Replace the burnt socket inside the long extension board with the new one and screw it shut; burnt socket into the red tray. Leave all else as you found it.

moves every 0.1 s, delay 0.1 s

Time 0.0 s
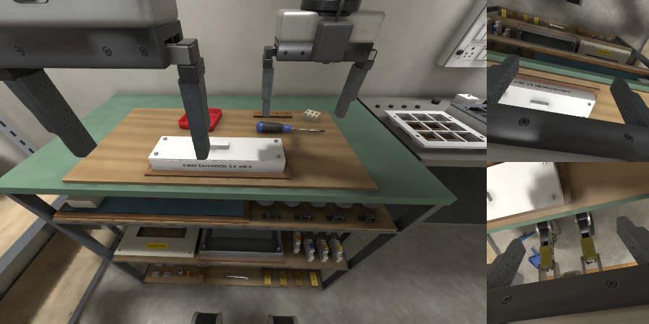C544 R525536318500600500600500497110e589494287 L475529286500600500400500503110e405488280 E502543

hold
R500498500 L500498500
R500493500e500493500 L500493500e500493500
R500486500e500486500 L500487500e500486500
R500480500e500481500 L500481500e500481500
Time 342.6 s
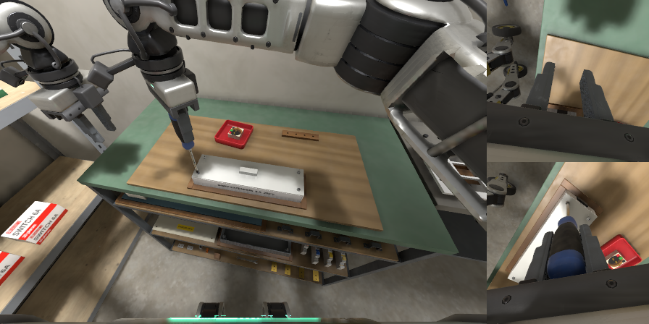C551 R469565323500600500439500579029e539516306 L417573333500600500520500598032e381516271 E500550

hold
R500500500500509500500
R500497500500512500500
R499496500500489500500
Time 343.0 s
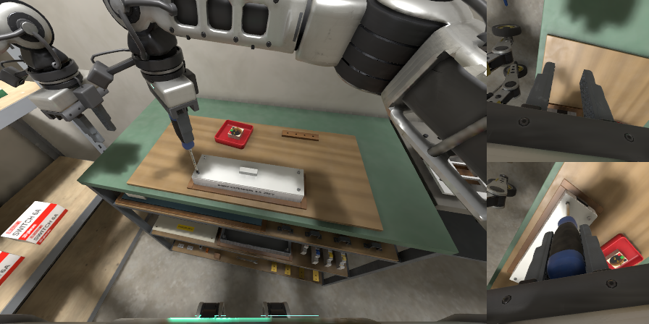C551 R469564323500600500446500584029e539515306 L417573333500600500520500598032e381516271 E500550

R499496500500461500500
R500499500500447500500
R500500500500444500500
R500500499500444500500
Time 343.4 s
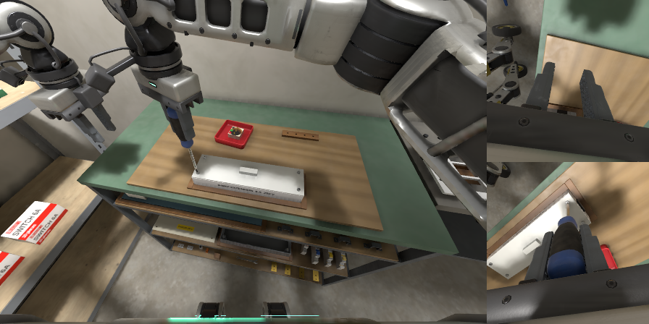C551 R469563323500600500409500542029e539516306 L417573333500600500520500598032e381516271 E500550

R500499499500444500500
R500500500500444500500
R500500500500445500500
R501500500500445500500
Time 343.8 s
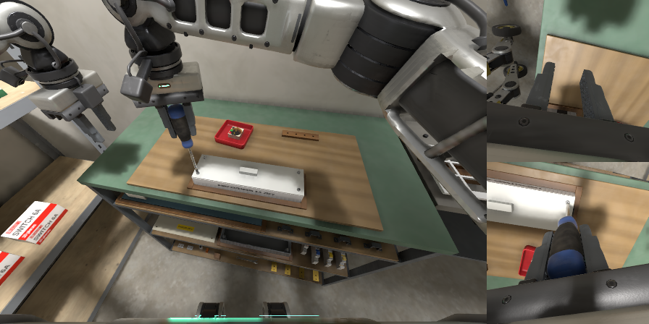C551 R469563323500600500408500461029e539517306 L417573333500600500520500598032e381516271 E500550

R501500500500444500500
R501500500500444500500
R500500500500444500500
R500499500500444500500
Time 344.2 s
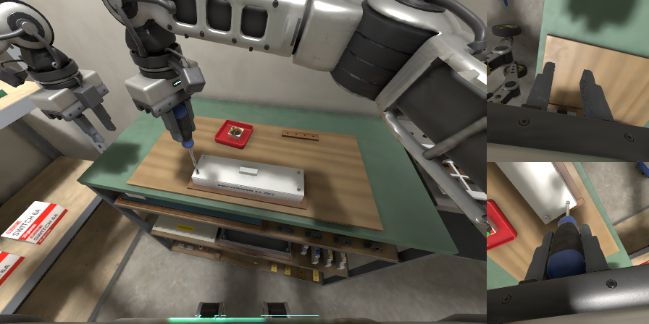C551 R469563323500600500467500406029e539518306 L417573333500600500520500598032e381516271 E500550

R500499500500444500500
R500500500500444500500
R501501500499444500500
R501500500499444500500
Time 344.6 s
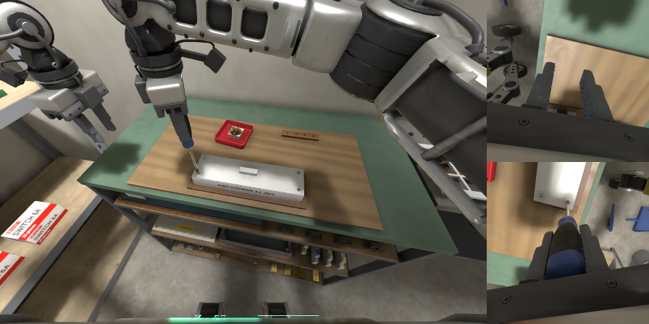C551 R469563323500600500547500412029e539519306 L417573333500600500520500598032e381516271 E500550

R500500501500445500500
R500500501500445500500
R500500500500444500500
R500499500500444500500
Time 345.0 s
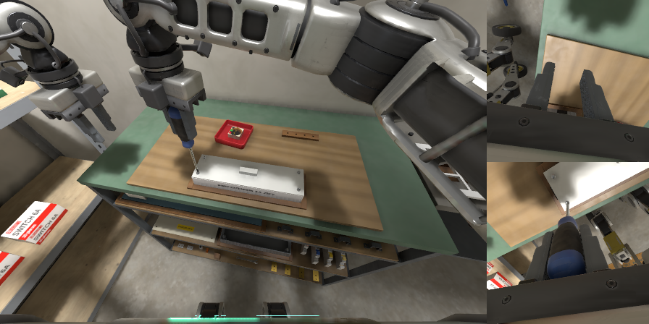C551 R470564323500600500597500475029e539520306 L417573333500600500520500598032e381516271 E500550

R500499500500444500500
R499500500500444500500
R499501500500446500500
R500503500500459500500
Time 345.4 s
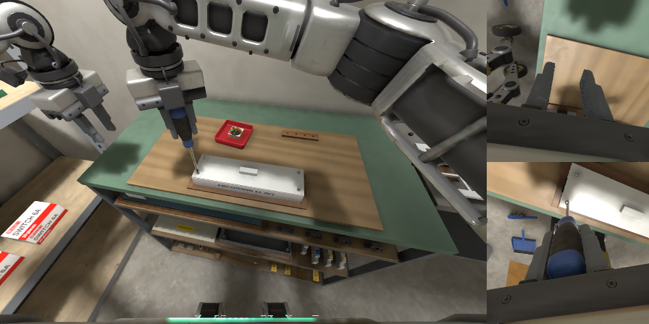C551 R469563323500600500584500555029e539520306 L417573333500600500520500598032e381516271 E500550

R500505500500478500500
R500505500500510500500
R500504500500540500500
R501504500500554500500
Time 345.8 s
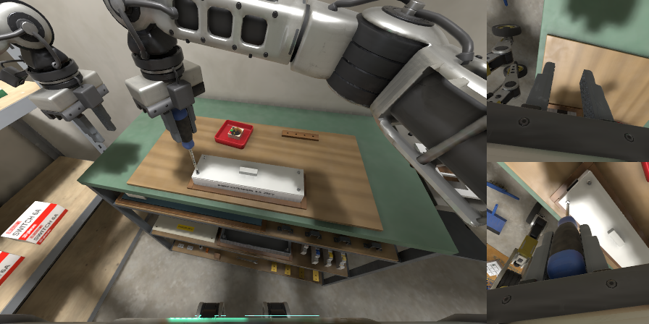C551 R469564323500600500577500564029e539521307 L417573333500600500520500598032e381516271 E500550

R501503500500556500500e499504501
R501503500500557500500
R500503500500557499500
R500503500500557500500
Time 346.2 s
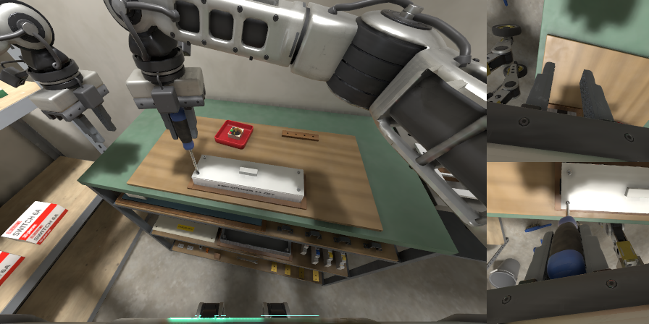C551 R470565323500600500599501487029e539521307 L417573333500600500520500598032e381516271 E500550

R500503500500557500500
R500503500500557500500
R500503500499557500500
R500503500500557500500
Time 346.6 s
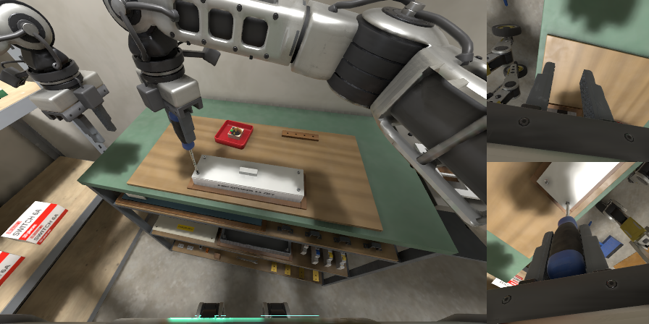C551 R469565323500600500558500418029e539521307 L417573333500600500520500598032e381516271 E500550

R500503500500557500500
R500503500500557500500
R499503500500557500500
R499503500500557500500
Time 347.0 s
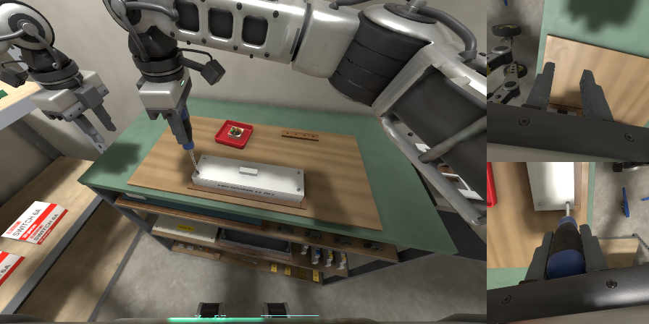C551 R469565323500600500478500402029e539520307 L417573333500600500520500598032e381516271 E500550

R499503500500554500500
R500503500499534500500
R500503500499513500500
hold
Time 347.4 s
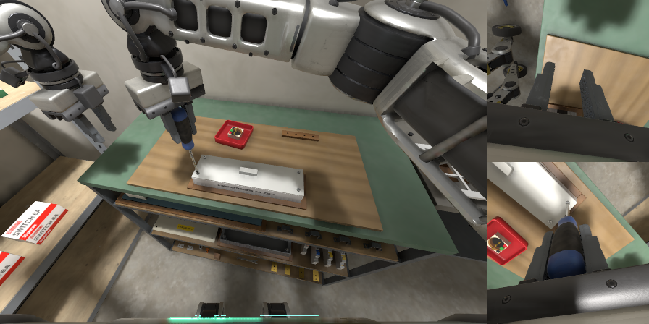C551 R469565323500600500427500432029e539519306 L417573333500600500520500598032e381516271 E500550

hold
R500503500500522500500
R500503500500539500500
R500503500500530500500
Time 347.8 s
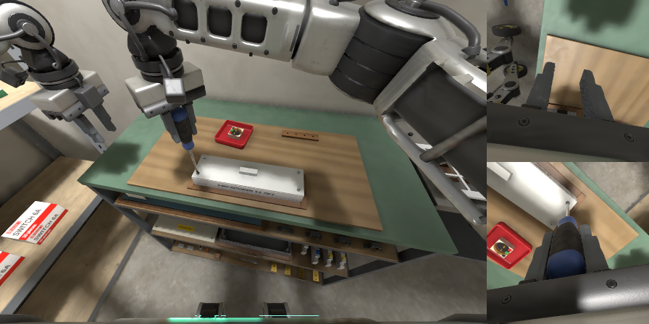C551 R469565323500600500414500448029e539519306 L417573333500600500520500598032e381516271 E500550

R500503500500513500500
hold
hold
R500503501499513500500
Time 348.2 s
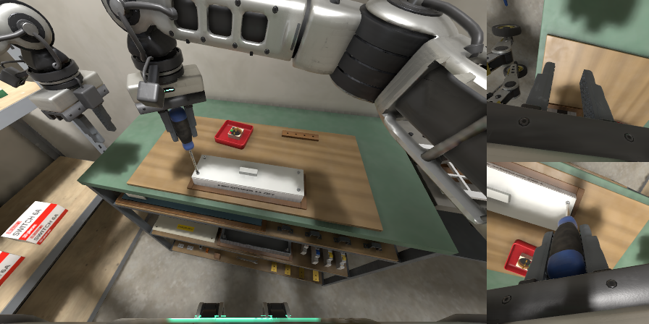C551 R469565323500600501407500464029e539519306 L417573333500600500520500598032e381516271 E500550

R500503501499525500500
R499503500500529500500
R499503500500528500500
R500503500500519500500
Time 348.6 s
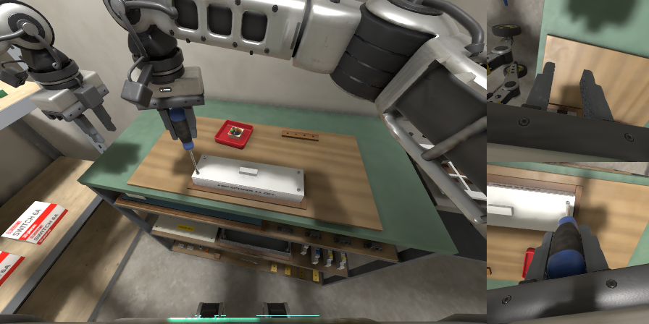C551 R469565323500600500400500495029e539518306 L417573333500600500520500598032e381516271 E500550

hold
hold
R500501501500500500500
R500499501500498500500
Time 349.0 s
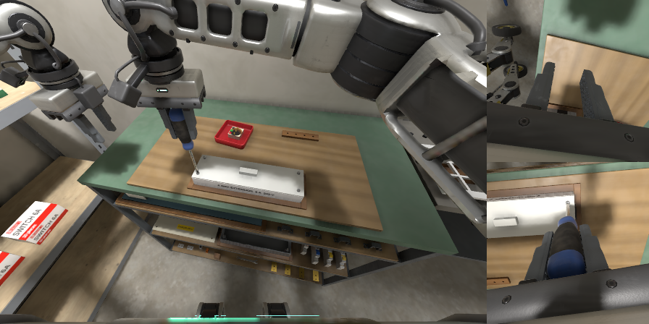C551 R469565323500600500400500505029e539518306 L417573333500600500520500598032e381516271 E500550

R500496500
R500493500
R500490500500500500500
R500487501
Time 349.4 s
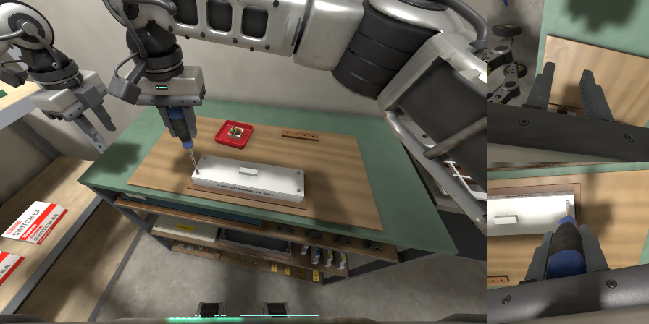C551 R469563323500600500400500503029e539517306 L417573333500600500520500598032e381516271 E500550

R501482506500498500500
R502479513500495500500
R505485523500491500500
R507495530500489500500
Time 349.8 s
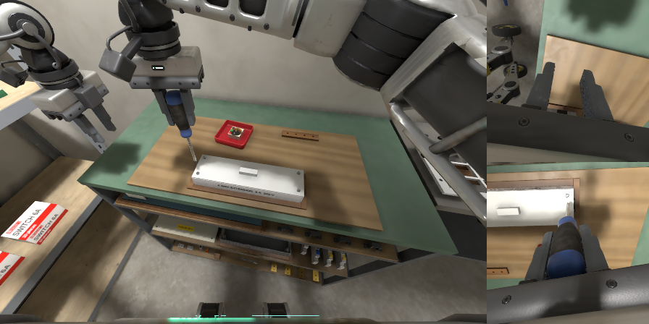C551 R470555327500600500400500498029e537513305 L417573333500600500520500598032e381516271 E500550

R506500526500491500500
R503500517500491500500
R501500508501477500500
R500500502501461500500
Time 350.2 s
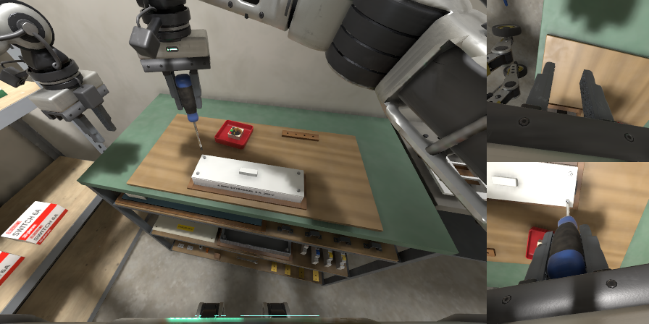C551 R472555337500600499402500481029e535514304 L417573333500600500520500598032e381516271 E500550

R500500500500452500500
R500500500500450500500
R500500500500451500500
R500500500500451500500
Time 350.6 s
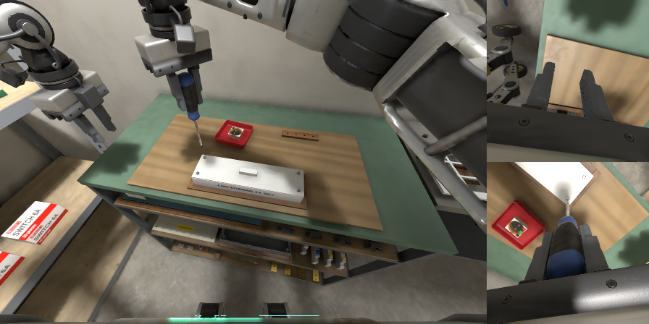C551 R472555337500600500438500422029e535514304 L417573333500600500520500598032e381516271 E500550

R500500500500451500500
R500500499500450500500
R500499499500450500500
R500500500500451500500
